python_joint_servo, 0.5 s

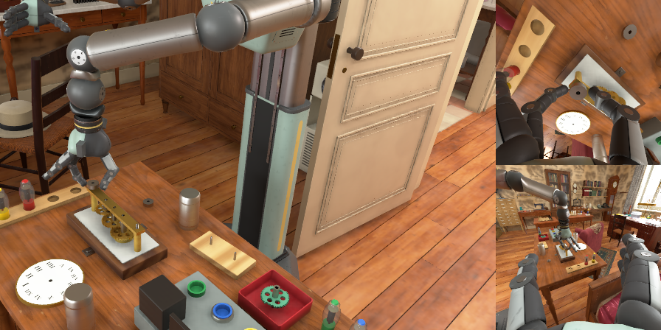R joints 5 59 13 91 -65 46 122, 536 -347 358, 41 91 -7, 91 -40 8, 126, tips 0 -75 145, 23 74 147, 0 74 147, -23 74 147. L joints 88 9 -109 60 -72 8 88, 629 84 117, 0 -1 -100, -60 80 0, 31, tips 0 25 145, 23 -102 129, 0 -24 146, -23 -103 129. Torso joints 815. Base. Camera 1090 978 791, -64 -57 -52, -71 70 10
right.servo_j([0.083, 1.036, 0.219, 1.596, -1.138, 0.808, 2.125])
right.gripper.move(0.126)
right.move_thumb(0.000, -0.075, 0.145)
right.move_index(0.023, 0.074, 0.147)
right.move_middle(0.000, 0.074, 0.147)
right.move_ring(-0.023, 0.074, 0.147)
left.servo_j([1.540, 0.165, -1.906, 1.041, -1.252, 0.148, 1.544])
left.gripper.move(0.031)
left.move_thumb(0.000, 0.025, 0.145)
left.move_index(0.023, -0.102, 0.129)
left.move_middle(0.000, -0.024, 0.146)
left.move_ring(-0.023, -0.103, 0.129)
torso.move(0.815)
base.move(0.000, 0.000, 0.000)

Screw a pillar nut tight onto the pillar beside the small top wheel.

right.servo_j([0.083, 1.035, 0.217, 1.595, -1.138, 0.808, 2.124])
left.servo_j([1.498, 0.174, -1.812, 1.021, -1.310, 0.071, 2.565])
left.gripper.move(0.030)
left.move_thumb(0.000, 0.025, 0.144)
left.move_index(0.023, -0.102, 0.130)
left.move_middle(0.000, -0.023, 0.146)
left.move_ring(-0.023, -0.102, 0.130)
